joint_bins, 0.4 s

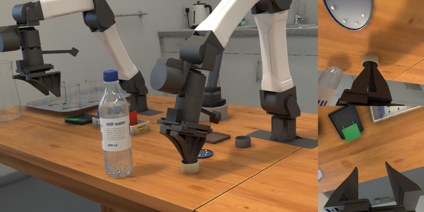R joints -1 26 71 84 88 1, 399 -297 868, -2 4 -100, 4 100 4, 75. L joints 7 7 122 32 94 10, 379 265 756, 34 2 -94, -6 100 0, 2. Camera 1030 905 1092, -65 -73 -21, -74 67 -7

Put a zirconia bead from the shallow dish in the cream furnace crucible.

128 128 128 128 128 128 255 128 127 126 131 128 127 58
